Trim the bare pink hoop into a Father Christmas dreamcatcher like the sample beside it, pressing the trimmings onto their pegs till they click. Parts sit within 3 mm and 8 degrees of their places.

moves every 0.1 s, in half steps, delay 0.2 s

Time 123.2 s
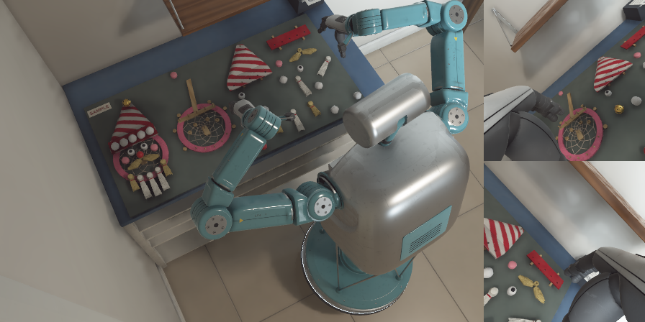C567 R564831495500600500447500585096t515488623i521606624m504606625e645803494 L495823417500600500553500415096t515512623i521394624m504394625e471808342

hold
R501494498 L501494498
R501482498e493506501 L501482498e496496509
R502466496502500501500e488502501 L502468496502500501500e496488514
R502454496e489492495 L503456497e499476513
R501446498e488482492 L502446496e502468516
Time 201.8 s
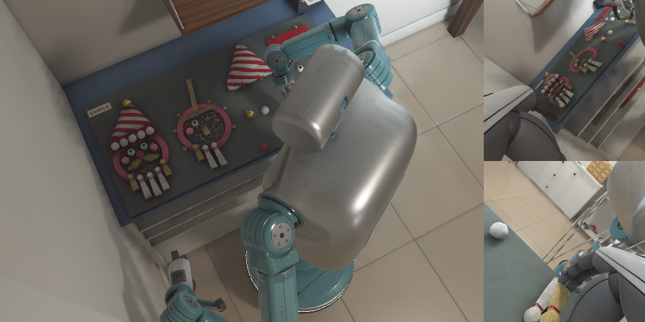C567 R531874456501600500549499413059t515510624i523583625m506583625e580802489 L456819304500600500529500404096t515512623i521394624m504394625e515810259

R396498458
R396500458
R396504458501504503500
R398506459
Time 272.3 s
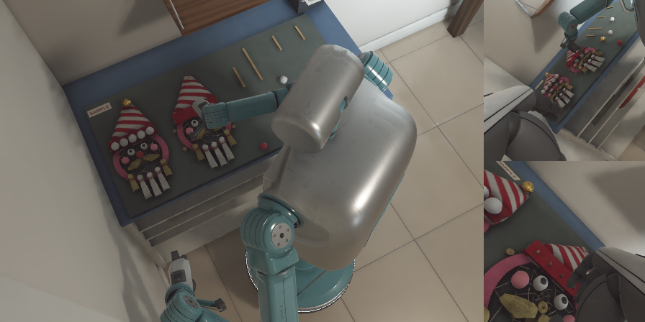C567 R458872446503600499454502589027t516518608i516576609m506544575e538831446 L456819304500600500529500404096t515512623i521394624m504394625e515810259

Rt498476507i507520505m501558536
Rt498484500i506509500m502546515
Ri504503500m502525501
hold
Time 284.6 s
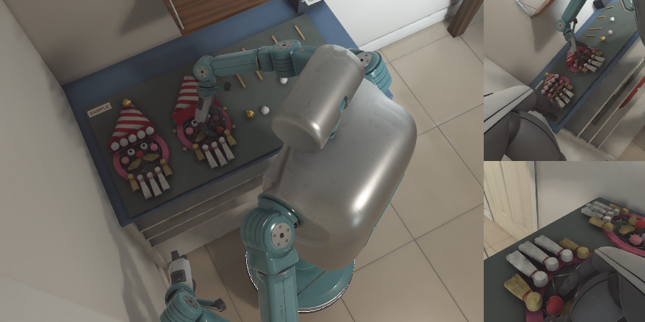C567 R469881444548585480431522431020t515522624i515571625m507544574e525809465 L456819304500600500529500404096t515512623i521394624m504394625e515810259

Rt500505500i500495500
hold
Rt500505500i500495500
Rt500504500i500495500
Rt500504500i500499500
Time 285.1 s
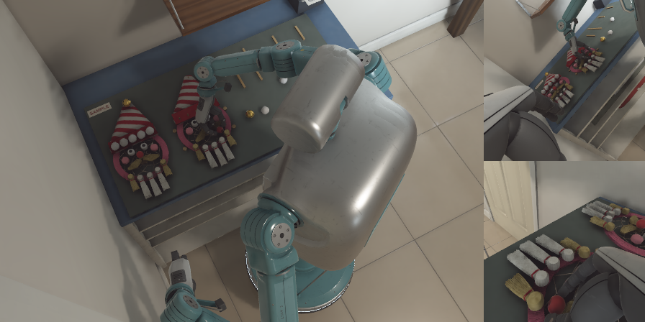C567 R470882444548585480431522431014t515526624i515566625m507544574e526810465 L456819304500600500529500404096t515512623i521394624m504394625e515810259

Rt500504500i500501500
Rt500501499i500496499
Rt500504499i501491498m500500498
Rt501506498i502489497m500500497
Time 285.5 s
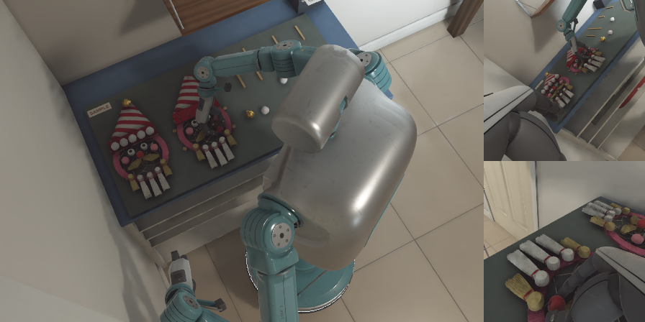C567 R470882444548585480432522431010t515530624i515565626m507544575e526810465 L456819304500600500529500404096t515512623i521394624m504394625e515810259

Rm500500497
Ri501494499m500500497
Rt500504499i500496499m500500497
R500490500t500503499i500497499m500500497
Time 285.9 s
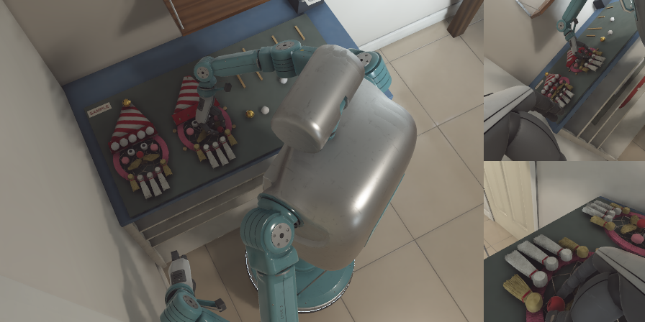C567 R470882444548585480432522431009t515529624i516562625m507544572e526810465 L456819304500600500529500404096t515512623i521394624m504394625e515810259

R500474500i500496499m500500497
R504460500502500501500
R513456499505500504500e534484546
R522466499512500512500
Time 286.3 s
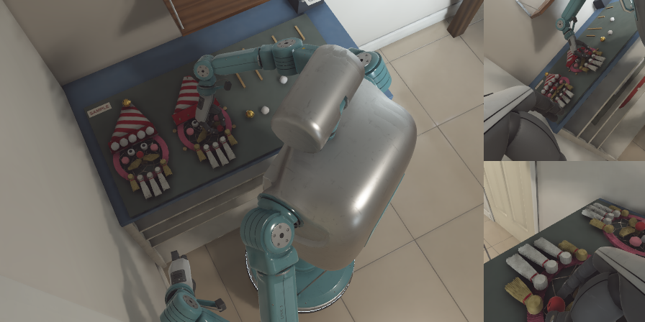C567 R470879444548585480432523431010t515529624i515563625m507544568e527809466 L456819304500600500529500404096t515512623i521394624m504394625e515810259

R530480496524502526500
R536492492534502537500
R547500488539500546500
R555506485542500549500
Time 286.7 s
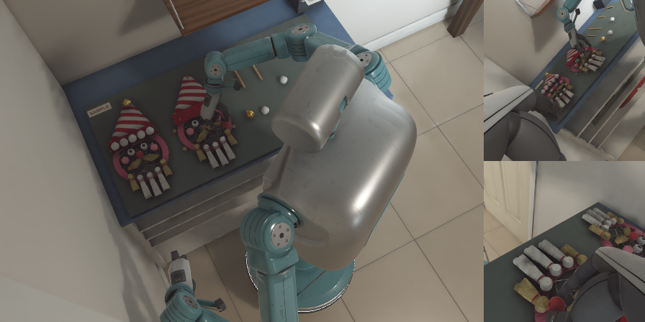C567 R474873444537593492428523434010t515528624i515563625m507544567e538807477 L456819304500600500529500404096t515512623i521394624m504394625e515810259

R557510484544500550500t501505499i501496499
R556512483544500548500t501506499i501495499
R555516485545498546500t501507499i501494499m500500499
R553518489548500545500t501508499i501493498m500500498
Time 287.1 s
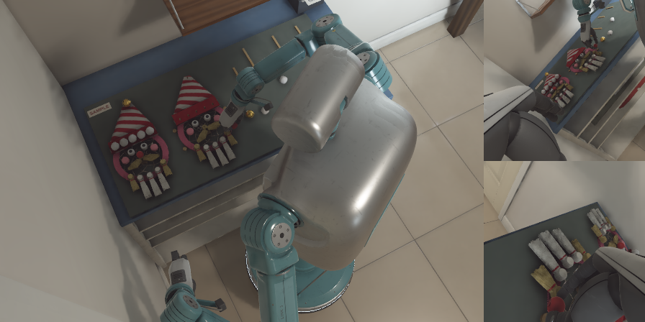C567 R484875443503598522421516441010t515529624i516563625m507544567e558807485 L456819304500600500529500404096t515512623i521394624m504394625e515810259

R551520490550500544500i501492498m500500497
R550522491549502543500t501508498
R547522492547502543500m500501498
R541520492543500537500
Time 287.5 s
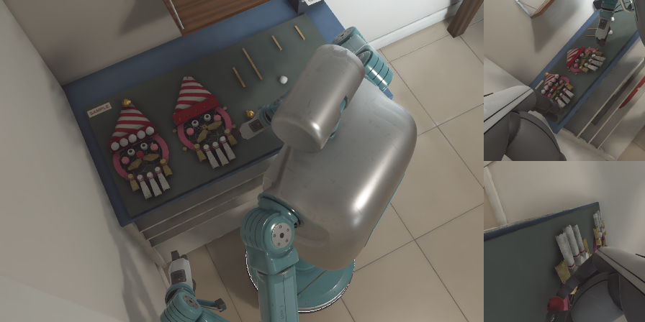C567 R495878441474581552417509445009t515529624i516562625m507544565e575816480 L456819304500600500529500404096t515512623i521394624m504394625e515810259

R527518492530500526500
R514516498518500514500i500496499m500500499
R504510500510500507500
Rt499498502i500501502m499499511
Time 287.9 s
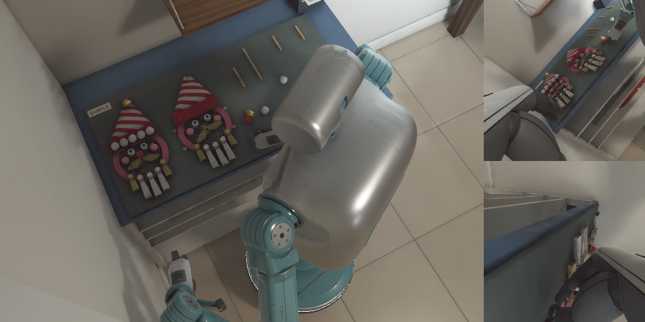C567 R502882440459559570415503447000t516537622i517555624m507545563e586824471 L456819304500600500529500404096t515512623i521394624m504394625e515810259

Rt499498502
Rt499500502i500500502
Rt500503500i500496500m500500503
Rt500505500i500495499
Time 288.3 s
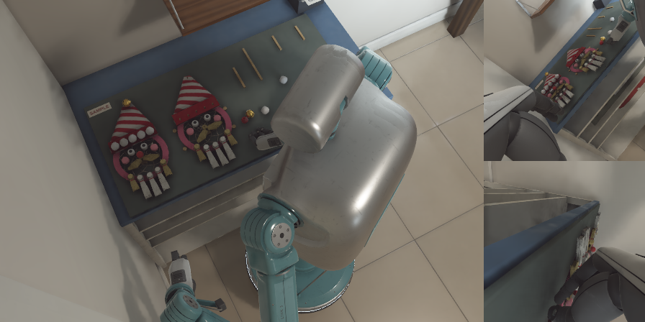C567 R502882440458556572415504447000t515535624i516556626m506544573e587825469 L456819304500600500529500404096t515512623i521394624m504394625e515810259

Rt500505500i500496499
hold
Ri500499500
Rt500505499i501495499m500500499
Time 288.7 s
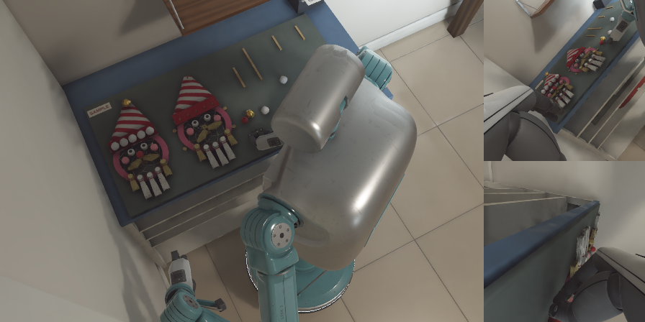C567 R502882440458556572415504447000t515539625i516552625m506543574e587825469 L456819304500600500529500404096t515512623i521394624m504394625e515810259

R499490502t500502499i500498499
R497472503t500492500i499508501
R490466507496514500500t500483500i499518500m500500501
R483474510491534500500t500483500i498524501e476522481
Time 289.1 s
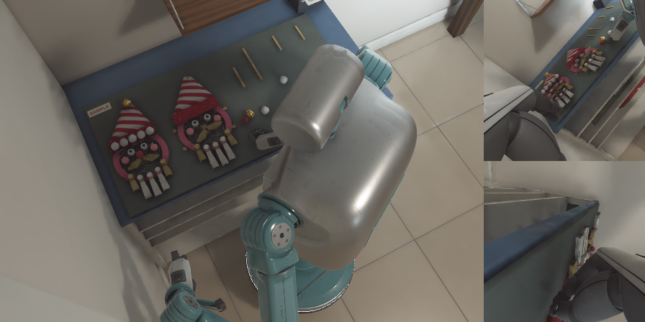C567 R502881441458556572415504447000t515539625i517551625m506544573e587825469 L456819304500600500529500404096t515512623i521394624m504394625e515810259

R475482511488550501500i499515498e463538460
R469484515488558501500e455544447
R470488517487560501500e452542441
R470490519488560503500e448538440
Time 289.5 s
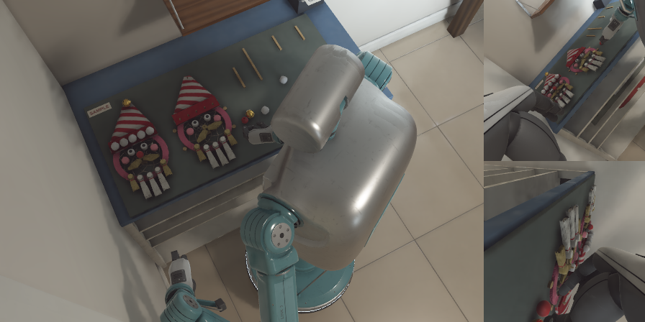C567 R498876443477560576404500471021t515522625i515572626m506544574e583828466 L456819304500600500529500404096t515512623i521394624m504394625e515810259

R470490519489558504500e447532442
R472490518491554505500e447524446
R479496513491542505500e457516459
R487506510495526502500
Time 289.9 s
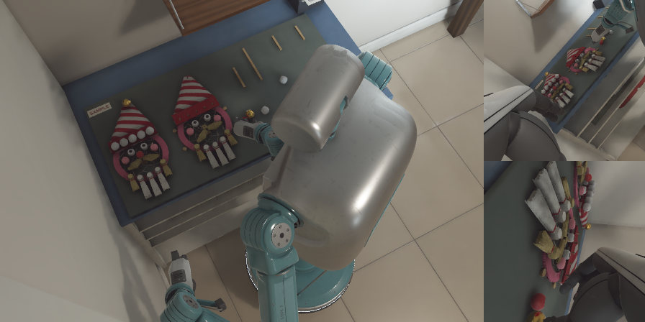C567 R494874447505566575400498509022t515521625i515573625m506544574e573836454 L456819304500600500529500404096t515512623i521394624m504394625e515810259

R493508506497514501500
hold
hold
R500502500
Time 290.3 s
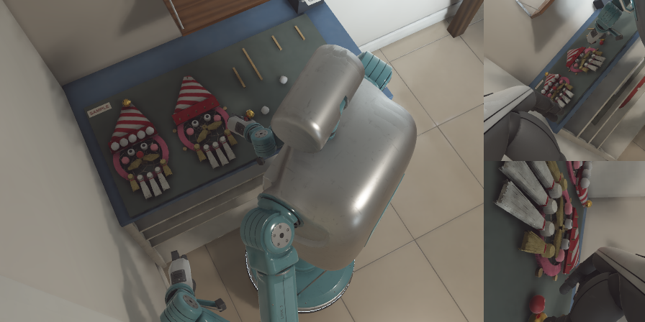C567 R491875449520570569405497531022t515521625i515573625m506544574e566839447 L456819304500600500529500404096t515512623i521394624m504394625e515810259

R500512504
R502524510502498501500
R503528512
R504526511
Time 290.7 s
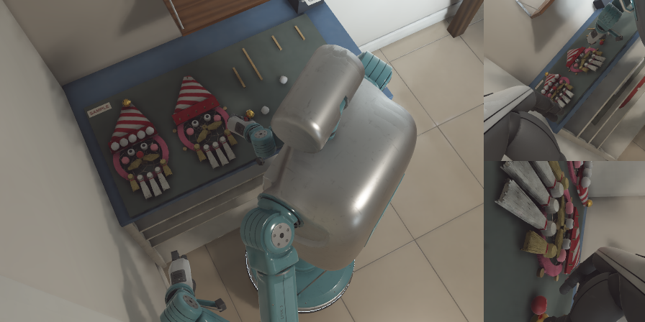C567 R491876449520570569405497531022t515521625i515573625m506544574e566839447 L456819304500600500529500404096t515512623i521394624m504394625e515810259

R502522510
R503520508
hold
hold
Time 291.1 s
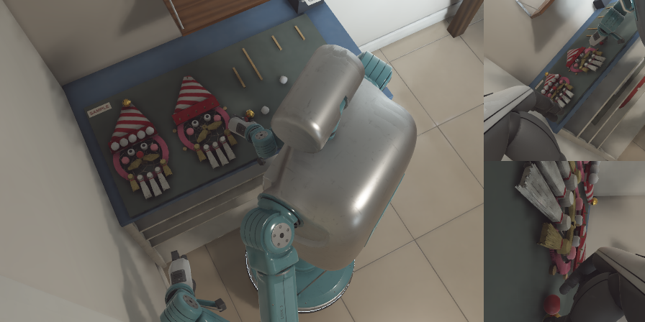C567 R492881452519569570405496530022t515521625i515573625m506544574e568839448 L456819304500600500529500404096t515512623i521394624m504394625e515810259

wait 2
Rt500504499i500498500
Rt500507499i500496500
Rt500506500i500496500
Ri500496500
Rt500503500i500496500
